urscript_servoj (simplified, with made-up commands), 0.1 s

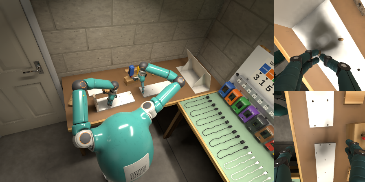R joints 92 106 -57 123 110 -93 50, 374 -362 170, 1 -1 -100, 99 -14 1, 126, tips 0 -78 143, 12 77 145, -12 77 145. L joints 136 18 -106 92 -63 66 44, 386 -88 45, 1 13 -99, 71 -70 -9, 0, tips 0 8 145, 12 -9 147, -12 -7 146. Torso joints 431. Base. Camera -363 253 1234, 50 -40 -77, -50 -85 12
right: servoj([1.6028, 1.8548, -0.9940, 2.1410, 1.9246, -1.6163, 0.8695])
right: rq_move(0)
right: set_thumb([0.000, -0.078, 0.143])
right: set_index([0.012, 0.077, 0.145])
right: set_middle([-0.012, 0.077, 0.145])
left: servoj([2.3793, 0.3139, -1.8575, 1.6014, -1.0929, 1.1579, 0.7723])
left: rq_move(255)
left: set_thumb([0.000, 0.008, 0.145])
left: set_index([0.012, -0.009, 0.147])
left: set_middle([-0.012, -0.007, 0.146])
set_torso([0.431])
set_base([0.000, 0.000, 0.0000])

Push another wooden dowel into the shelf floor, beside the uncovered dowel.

right: set_thumb([0.000, -0.078, 0.144])
right: set_index([0.012, 0.076, 0.145])
right: set_middle([-0.012, 0.078, 0.144])
left: servoj([2.3741, 0.3102, -1.8612, 1.6001, -1.0964, 1.1536, 0.7737])
left: set_index([0.012, -0.008, 0.147])
set_base([0.000, 0.000, 0.0002])
